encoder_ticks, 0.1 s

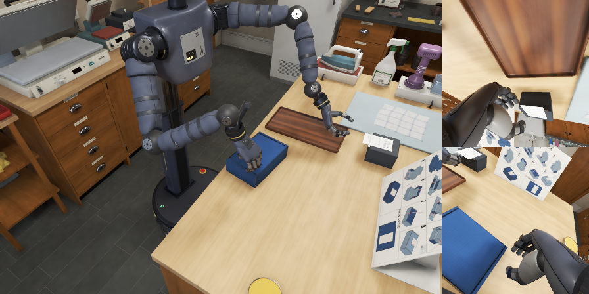R joints 28 23 -22 108 33 -99 27, 516 -167 1031, -25 12 -96, 96 12 -24, 32, tips 15 23 125, 21 70 125, 4 70 125, -12 70 122, -27 72 109. L joints 95 30 -146 78 7 -25 -10, 721 300 999, 92 35 -15, -6 54 84, 37, tips 15 -21 124, 21 -73 125, 4 -73 125, -13 -74 122, -28 -76 109. Torso joints 848. Base. Camera 931 -814 1799, -47 57 -68, 78 63 -1
2368,2315,1801,3273,2424,927,2361,32,15,23,125,21,70,125,4,70,125,-12,70,122,-27,72,109,3133,2387,381,2937,2131,1764,1936,37,15,-21,124,21,-73,125,4,-73,125,-13,-74,122,-28,-76,109,848,0,0,2048

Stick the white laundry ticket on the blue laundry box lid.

2369,2315,1801,3273,2425,926,2361,31,15,23,125,21,69,125,4,70,125,-13,71,122,-27,72,109,3102,2336,368,2859,2308,1760,1592,37,15,-21,124,21,-72,125,4,-72,125,-13,-74,122,-27,-76,109,847,0,0,2048
